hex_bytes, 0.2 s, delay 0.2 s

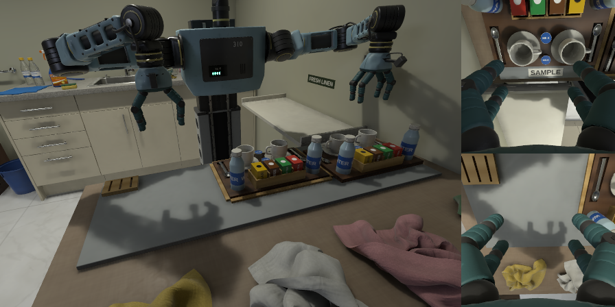R -186 190 574, 1 100 0, 96 -1 28, 79, tips 19 -48 131, 19 47 131, -19 48 131, -19 -48 131. L 448 197 764, 0 100 0, -97 0 -25, 79, tips 19 48 131, 19 -47 132, -19 -48 131, -19 48 131. Base. Camera 420, -2 45 89, 100 4 0

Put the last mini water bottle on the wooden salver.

8008008008008008004B280080080080080080080080080080080080080080080080080080049F800800800800800800800800800800800800800800800
